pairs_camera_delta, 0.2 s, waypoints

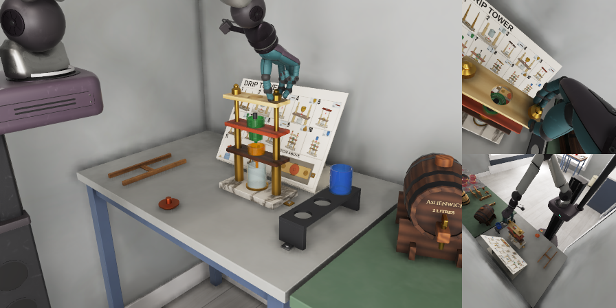R 116 -152 1024, 4 93 35, 72 -27 64, 31, tips 15 24 124, 23 70 125, 6 70 125, -10 40 66, -22 39 60. Base. Camera 526, -4 -93 -36

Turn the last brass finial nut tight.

position x=-1 y=+1 z=+1 grip=+1 thumb thumb_x=+0 thumb_y=+0 thumb_z=+0 index index_x=+0 index_y=+1 index_z=+0 middle middle_x=+0 middle_y=+0 middle_z=+0 ring ring_x=+0 ring_y=+0 ring_z=+0 little little_x=+1 little_y=+0 little_z=-1
